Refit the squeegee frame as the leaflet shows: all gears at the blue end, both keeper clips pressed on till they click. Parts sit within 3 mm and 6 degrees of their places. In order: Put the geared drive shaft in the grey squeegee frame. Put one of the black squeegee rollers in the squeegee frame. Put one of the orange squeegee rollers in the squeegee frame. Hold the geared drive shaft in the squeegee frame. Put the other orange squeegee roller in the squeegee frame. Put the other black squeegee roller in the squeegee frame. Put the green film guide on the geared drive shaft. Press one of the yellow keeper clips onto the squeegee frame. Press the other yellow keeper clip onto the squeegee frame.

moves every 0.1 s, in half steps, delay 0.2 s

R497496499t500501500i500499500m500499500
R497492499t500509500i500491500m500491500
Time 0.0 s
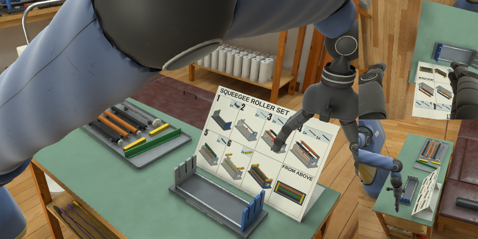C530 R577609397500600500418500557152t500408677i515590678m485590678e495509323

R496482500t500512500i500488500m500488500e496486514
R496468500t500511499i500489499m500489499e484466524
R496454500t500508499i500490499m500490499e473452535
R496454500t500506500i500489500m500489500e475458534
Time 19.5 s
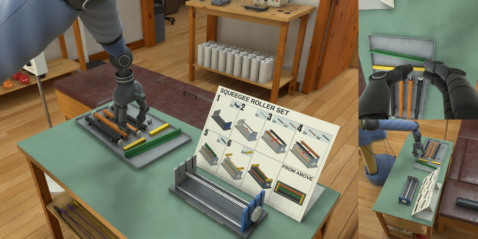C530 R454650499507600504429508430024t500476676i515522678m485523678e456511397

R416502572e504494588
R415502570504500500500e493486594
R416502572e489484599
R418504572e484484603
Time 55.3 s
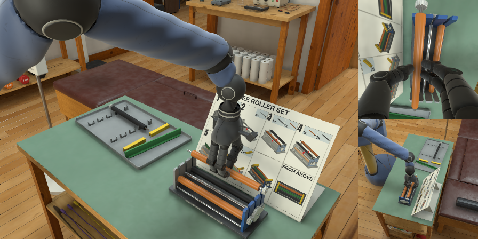C530 R533653440501600500433500426015t500479676i515516678m485516677e453517375

R497512499
R497516499
R497518499
R497524499
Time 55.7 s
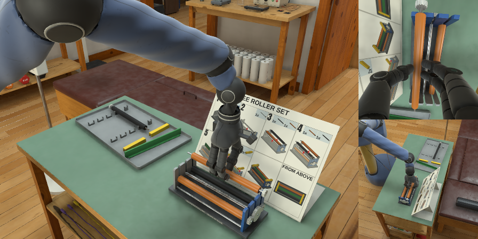C530 R533655439501600500433500426015t500479676i515516678m485516677e454518375

R497528499
R497526499
R497518499
R497506499
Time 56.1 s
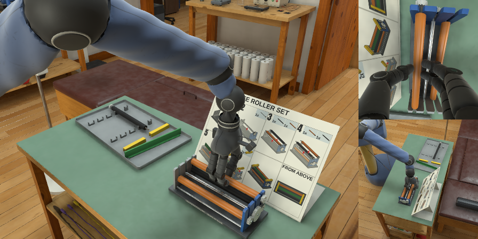C530 R533662439500600500433500426015t500479676i515516678m485516677e456521375

hold
hold
R497498499t500515495i500488496m500488496
Rt500505499i500496499m500496499
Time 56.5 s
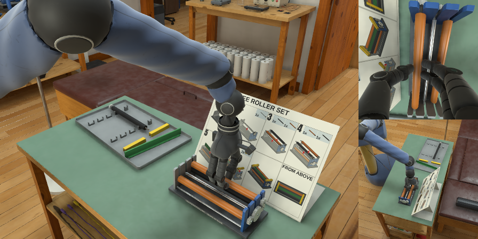C530 R533664439501600500433500426015t500479676i515516678m485516677e457522375

Rt500499500i500501500m500501500
Rt500498500i500502500m500502500
Ri500502500m500502500
Rt500499500
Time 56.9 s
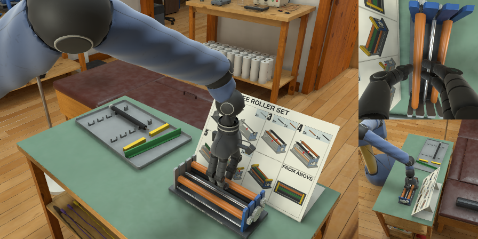C530 R532664439501600500433500426018t500477677i515517678m485517678e457522375

Ri500501500m500501500
Rt500499499
R497494499
R497480499
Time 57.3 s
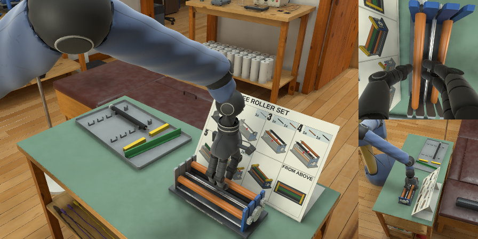C530 R533664439501600500433500426021t500476676i515519678m485519678e457523375

R495464503t500501501i500503500m500503500
R482440518
R469424535i500503500m500503500
R452432559
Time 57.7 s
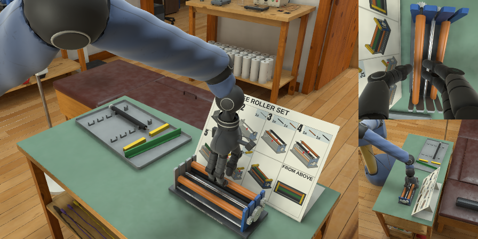C530 R532659440501600500433500426023t500475676i515520678m485520678e456521375

R440456575
R434482585499502503500
R431496588
R430502591501502502500
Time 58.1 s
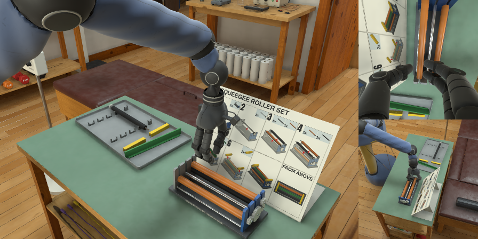C530 R521647454501600500433501426024t500476677i515522678m485523678e452514377

R431500588
R428500587
R428502587500502500500
R428502587
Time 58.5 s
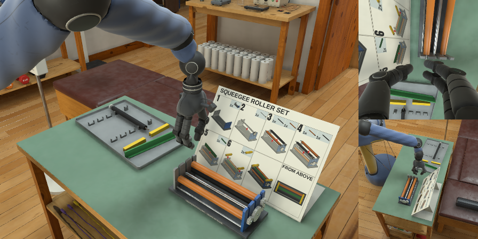C530 R507648473501600499432500427024t500476677i515523678m485523678e456516383

R428502587501502502500
R431502588503502501500
R430502586503502501500
R428500587
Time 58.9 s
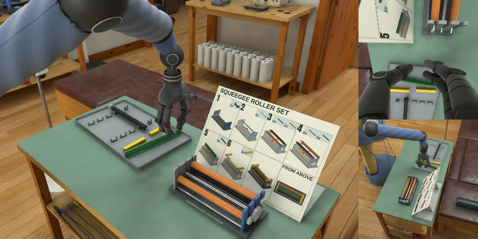C530 R491649492501600499431500428024t500476677i515523678m485523678e461520393

R428502587501502502500
R432502586
R435500582e519522571
R437500578503502501500
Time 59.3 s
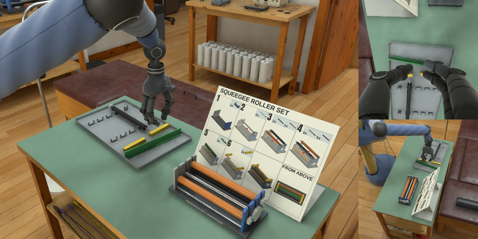C530 R477650512501600499430500429024t500476677i515523678m485523678e466523408

R437502578
R435500582
R432500586503502501500
R431500588
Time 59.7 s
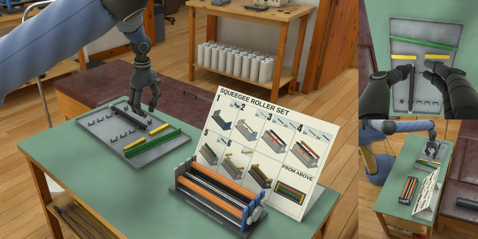C530 R465651527501600499429500430024t500476677i515523678m485523678e467523426

R431502588
R431510584
R434520580
R449528565e492522574
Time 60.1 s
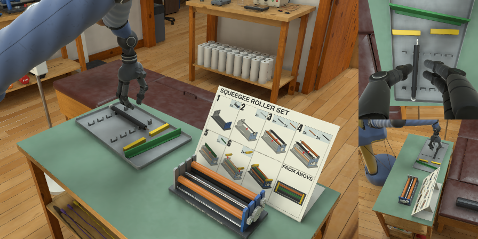C530 R448652548501600499428500430024t500476677i515523678m485523678e462518447

R467532540e505534549
R484528517e511530526
R494516505
R496508502
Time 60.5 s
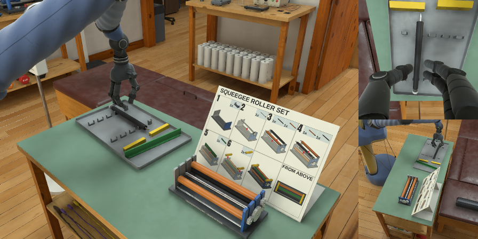C530 R439659560501600499428500430024t500476677i515523678m485523678e458520464

R497504499
hold
R499500498
R499498498500502500500
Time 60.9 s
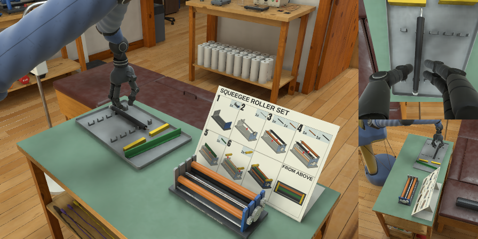C530 R438662561500600500428500430024t500476677i515523678m485523678e459522466

hold
R497496499500500500500
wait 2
R499506498
R499520498
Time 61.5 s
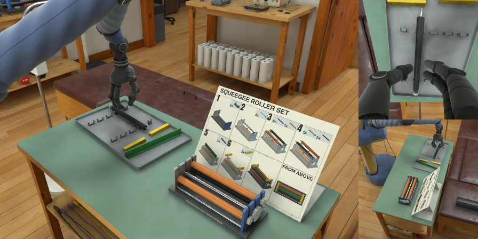C530 R438662561500600500428500431024t500476677i515523678m485523678e459522466

R497538499
R498552501
R498550501
R499536498
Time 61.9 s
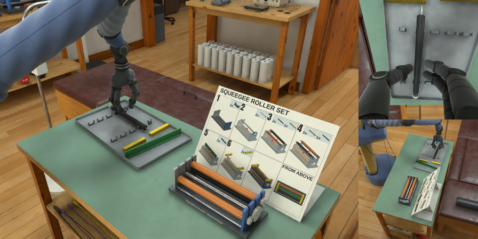C530 R439667561500600500428500431024t500476677i515523678m485523678e459524468

R496518497
hold
R496498497
hold
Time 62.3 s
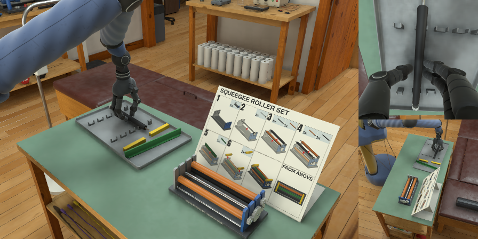C530 R439676561500600500428500431024t500476677i515523678m485523678e460528472

Rt500501500i500499500m500499500
Rt500505500i500495500m500495500
Rt500505500
Rt500501500i500495500m500495500
Rt500502499i500499500m500499500
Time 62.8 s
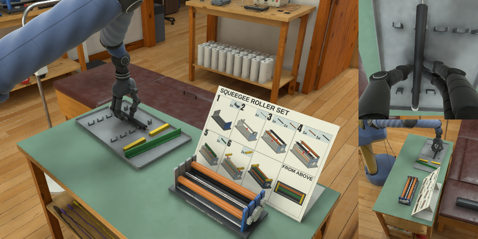C530 R439676561500600500428500431021t500477677i515521678m485521678e460529471

Rt500510496i500494497m500494497
Rt500519492i500488495m500488495
Rt500523490i500484493m500484493
Rt500521491i500485494m500485494
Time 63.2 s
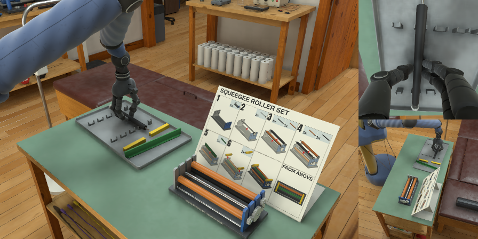C530 R439676561500600500428500431018t500479677i515519678m485519678e460529471

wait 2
R499480498
R500462496500502500500
R504432486500506500500
R512410476500512500500
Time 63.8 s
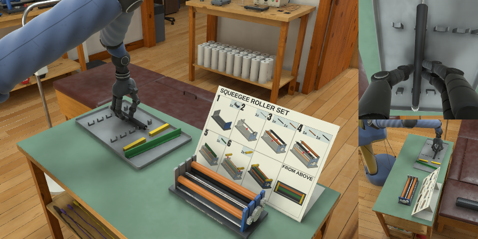C530 R439675561500600500428500431015t500480676i515518678m485518677e460528471

R519412463500534500500
R526430455500556500500
R529450451498568501500e526516437
R529462451497572499500e527524443
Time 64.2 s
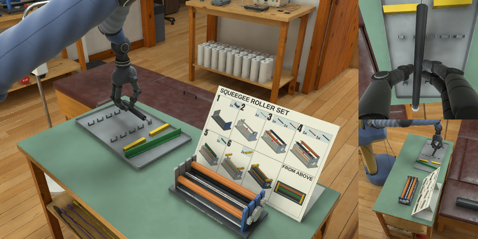C530 R441659556500600501420500441015t500480676i515518678m485518677e461522459

R530472450497572499500e525526444
R529478448497570499500
R530482446497572499500
R530486446499572498500e516516444
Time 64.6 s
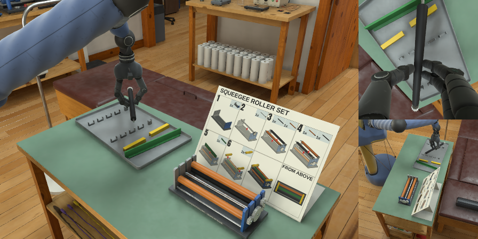C530 R448651546500600501401500488015t500480676i515518678m485518677e467526444

R530490446500572500500e508506446
R530492446500570500500e500494448
R530494446497570499500e499494451
R530494446497570499500e496492454
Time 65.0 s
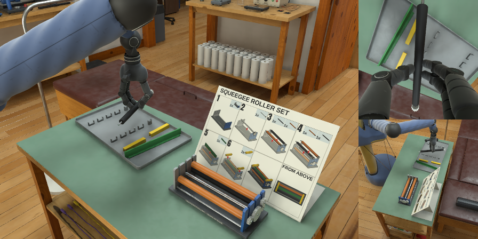C530 R455649535500600501408499540015t500480676i515518678m485518677e471530431

R530496446497570499500e495492453
R530494446500570500500e500504448
R530494446500570500500e493492452
R531494443499570498500e494494454
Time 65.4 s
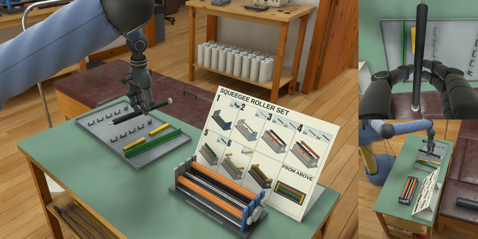C530 R462648523500600500441500581015t500480676i515518678m485518677e470528419

R529494444499570498500e497506452
R528496447500570500500e488490456
R530496446498570501500e486486460
R530492446497570499500e495504455
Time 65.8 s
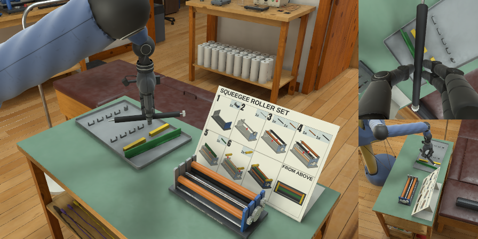C530 R469648512500600501490499600015t500480676i515518678m485518677e469528407

R533494442499570498500e498518449
R537494438500566500500e493512445
R543494423500552500500e485502438
R552494409499536498500e476492433
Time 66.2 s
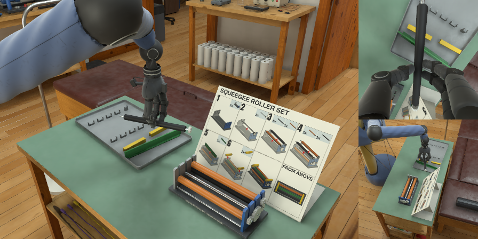C530 R477648500500600500542500591015t500480676i515518678m485518677e466527396

R560492399499518498500e467482434
R563492392e462478436
R566492389e460476442
R566494389e461478448
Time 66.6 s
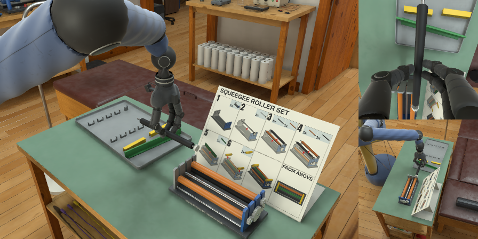C530 R488648482500600501566500575015t500480676i515518678m485518677e461525380

R565494387e465480455
R567494388e468484460
R566494389e473488467
R564494390499502498500
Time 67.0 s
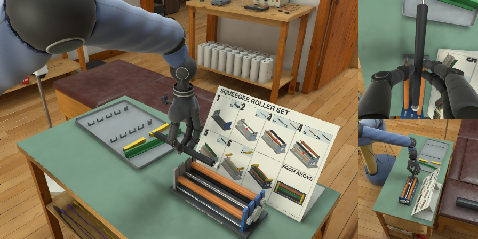C530 R503647458499600501566500575015t500480676i515518678m485518677e451520368

R557502402e491512471
R545512422e501522477
R529518451e509520491
R512516476
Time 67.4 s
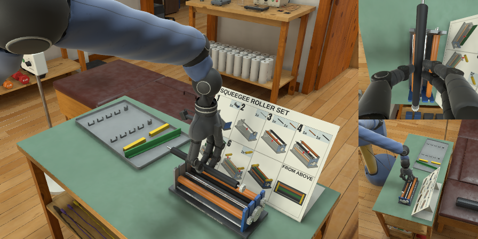C530 R517647435500600501567500574015t500480676i515518678m485518677e446518359

R502510495
R497504499
R496500502
hold
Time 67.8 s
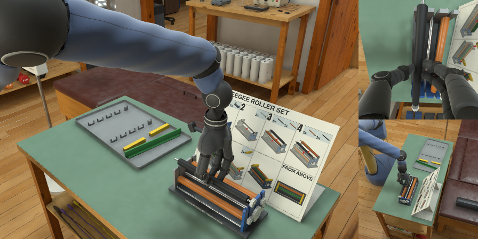C530 R522651427500600500567500574015t500480676i515518678m485518677e446521357

hold
hold
hold
hold
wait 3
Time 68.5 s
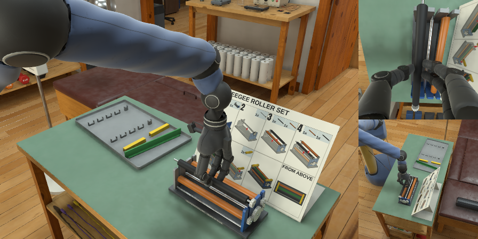C530 R522652428500600500567500574015t500480676i515518678m485518677e446521357

hold
R498496501
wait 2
R498498501
R499502503501500502500
R499502503
R498504501
R497506499502500499500
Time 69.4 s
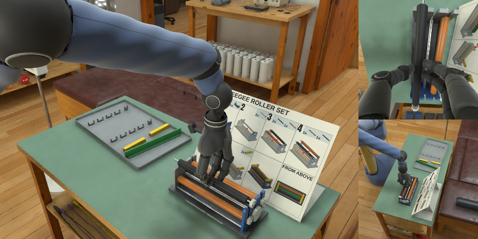C530 R522653428499600500567500574015t500480676i515518678m485518677e447521357

R497510499
R497514499
R498520501
R498526501
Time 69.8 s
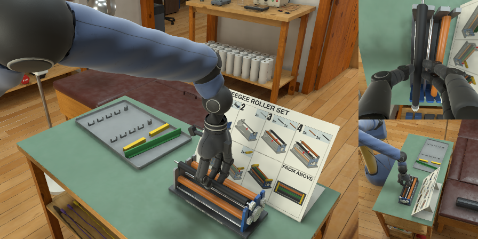C530 R522655428499600501567499574015t500480676i515518678m485518677e447523357

R498530501
R498526501
R497518499
R497506499
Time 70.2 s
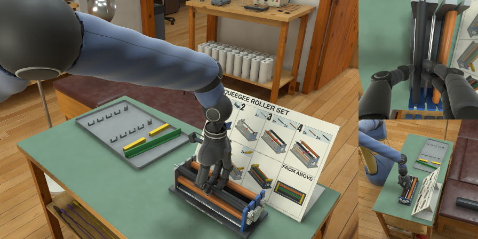C530 R522662428499600501567500574015t500480676i515518677m485518678e449526357

hold
R498496501
hold
Rt500517493i500487495m500487495
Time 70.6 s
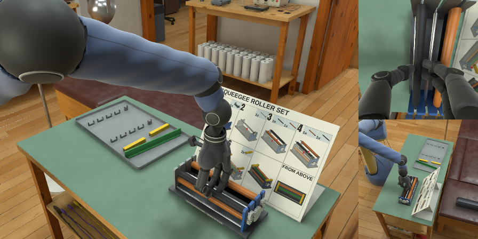C530 R522664428500600501567499574015t500480676i515518677m485518677e450527357

Rt500507497i500494498m500494498
Rt500499500i500501500m500501500
Rt500498500i500502500m500502500
Rt500498500i500503500m500503500
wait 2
R498486501
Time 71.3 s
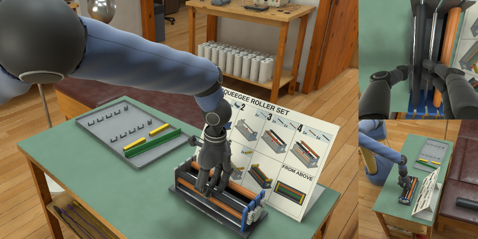C530 R522664428500600501567499574020t500477677i515520678m485520678e450527357

R496472502
R489450513500498500500
R479430529500496500500t500499500i500501500m500501500
R465432559500482500500
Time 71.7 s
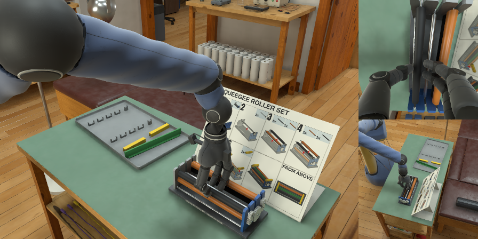C530 R522661429500600501567499574022t500477676i515522678m485521678e450526357

R450450585500464500500
R442476600502450499500
R439494607502440499500
R437504608502436499500
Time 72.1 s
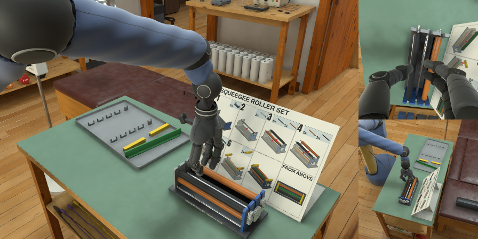C530 R515649440500600501556499583024t500476676i515522678m485522678e448520360

R435506609504436500500
R435504609504436500500e533510555
R437504608504438500500e536512560
R437506608505438502500e537518562
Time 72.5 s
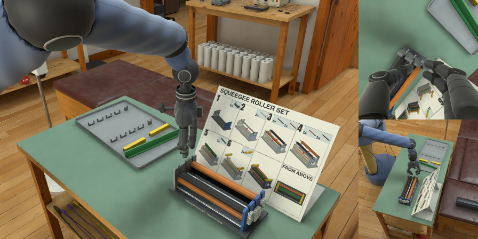C530 R502649463500600503513497599024t500476676i515522678m485522678e453520370

R436506606505436502500
R437506603505440502500
R439508602505444502500
R445516592503460501500
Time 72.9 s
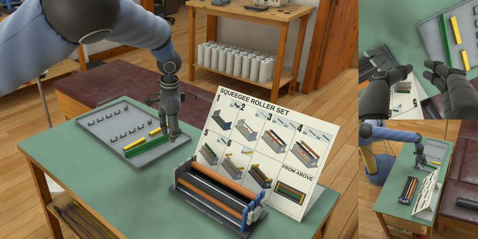C530 R488651487498600504466495594024t500476676i515522678m485522678e460522385

R452528580503478501500
R466532556503492501500
R480528531503498501500e519526531
R489520513
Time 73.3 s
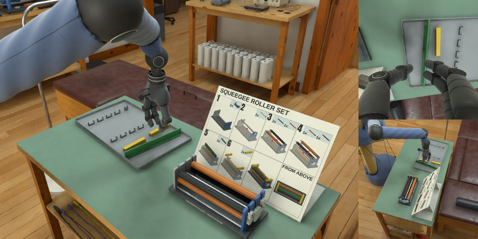C530 R476655507496600505439494579024t500476676i515522678m485522678e467527401

R493512504
R497506499
R499502498
hold
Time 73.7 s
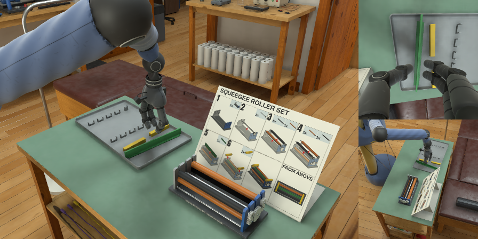C530 R473660512496600505438493578024t500476676i515522678m485522678e470531406

R497498499
hold
hold
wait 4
R498496496
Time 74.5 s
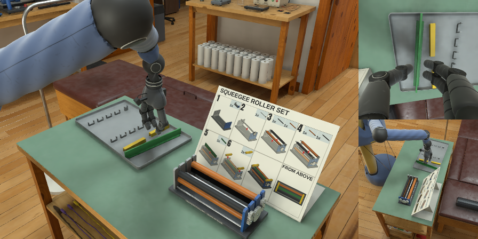C530 R473661512495600506438493578024t500476676i515522678m485522678e470531406

hold
hold
R495508498t500501500i500499500m500499500
R495518498t500502500
R495528498t500508497i500494498m500494498
